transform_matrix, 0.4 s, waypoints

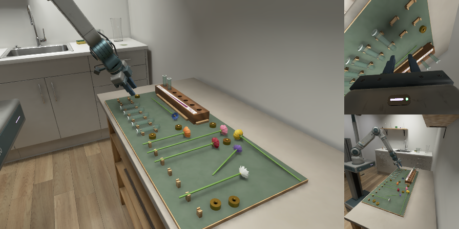R 584 299 923, 49 20 -85, 34 85 40, 36. Base. Camera 440 -679 1273, 28 85 -44, 95 -33 -2
matrix: -0.804 0.342 0.487 0.584 0.485 0.851 0.204 0.299 -0.345 0.400 -0.849 0.923; gripper: 0.036
base: 0.000 0.000 0.000

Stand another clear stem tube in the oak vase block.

matrix: -0.843 0.042 0.537 0.545 0.120 0.986 0.111 0.291 -0.525 0.158 -0.836 0.908
